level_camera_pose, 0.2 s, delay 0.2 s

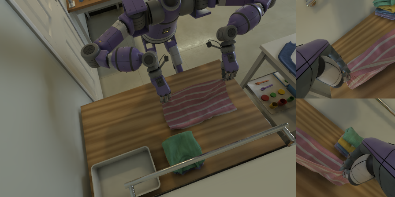R 6 741 425, 3 100 -8, 40 -9 -91, 0, tips 14 51 120, 21 55 125, 4 56 125, -13 50 122. L 322 742 530, 1 100 -8, -23 8 97, 0, tips 14 -46 122, 18 -57 125, 3 -52 124, -13 -50 122. Base. Camera 872, -10 86 50, 99 11 0
R501685356503600492540491409000t500500500i500500500m500500500r500500500 L580685382501600492477508597000t500500500i500500500m500500500r500500500 B500500500

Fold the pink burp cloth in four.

R500691362497600506540507408000t505519489i498481491m501490495 L579691388498600508477492597000t505474486i501519492m501507497
